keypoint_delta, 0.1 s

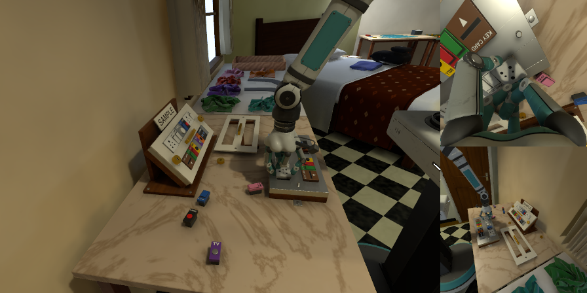R 171 451 600, -2 100 -1, -99 -2 17, 36, tips 0 -44 147, -20 7 90, 9 15 148, -9 15 148, 14 4 117. Base. Camera 1294, -2 51 86, 100 5 0

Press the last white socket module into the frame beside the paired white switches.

R500500500504501500495501501t500495501i500499502m502500500r498500500l501501498 B500500500
